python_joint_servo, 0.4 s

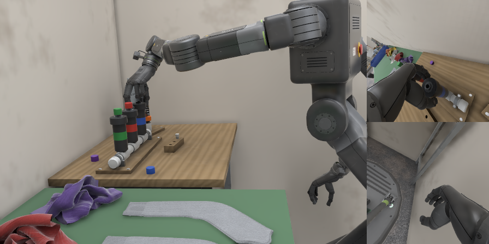R joints -41 14 -6 74 32 7 -18, 59 -280 477, 0 0 -100, 100 0 0, 40, tips 15 20 124, 21 74 126, 4 75 125, -12 75 122, -28 77 109. L joints 81 16 -76 61 42 -112 113, 601 201 959, 0 0 -100, -20 -98 0, 58, tips 15 -10 124, 23 -83 125, 6 -83 126, -10 -40 66, -21 -39 60. Torso joints 311. Base. Camera -281 1353 1180, 51 -84 -20, -86 -51 -6
right.servo_j([-0.713, 0.237, -0.103, 1.296, 0.560, 0.113, -0.306])
right.gripper.move(0.040)
right.move_thumb(0.015, 0.020, 0.124)
right.move_index(0.021, 0.074, 0.126)
right.move_middle(0.004, 0.075, 0.125)
right.move_ring(-0.012, 0.075, 0.122)
right.move_little(-0.028, 0.077, 0.109)
left.servo_j([1.410, 0.280, -1.331, 1.056, 0.738, -1.948, 1.979])
left.gripper.move(0.058)
left.move_thumb(0.015, -0.010, 0.124)
left.move_index(0.023, -0.083, 0.125)
left.move_middle(0.006, -0.083, 0.126)
left.move_ring(-0.010, -0.040, 0.066)
left.move_little(-0.021, -0.039, 0.060)
torso.move(0.311)
base.move(0.000, 0.000, 0.000)

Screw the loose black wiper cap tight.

right.servo_j([-0.713, 0.238, -0.104, 1.296, 0.560, 0.113, -0.306])
right.move_index(0.021, 0.075, 0.126)
left.servo_j([1.408, 0.305, -1.339, 1.107, 0.733, -1.920, 1.934])
left.gripper.move(0.047)
left.move_thumb(0.015, -0.015, 0.124)
left.move_index(0.023, -0.076, 0.125)
left.move_middle(0.006, -0.076, 0.126)
left.move_ring(-0.010, -0.041, 0.066)
left.move_little(-0.021, -0.040, 0.059)
